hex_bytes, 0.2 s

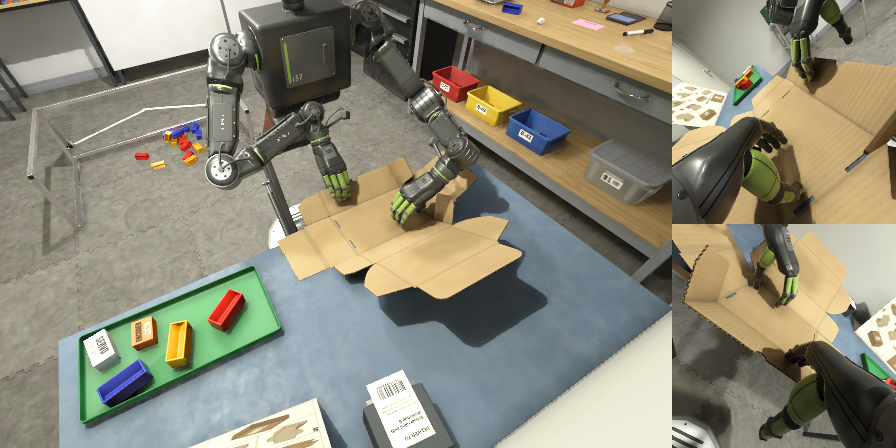R -28 727 819, 0 100 0, 50 0 -87, 96, tips 15 -12 123, 21 106 124, 4 105 126, -12 107 122, -28 104 102. L 175 738 703, -12 99 -5, 93 12 34, 61, tips 17 -8 124, 21 -84 125, 4 -84 125, -12 -84 122, -28 -87 109. Base. Camera 760, -3 74 67, 100 4 0

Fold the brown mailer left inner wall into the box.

8098C97A669376B5D700D80080080080080080081080D8008008008008008008008097F78028008008005837F87F680C800800800800800800800800800800800800800800800
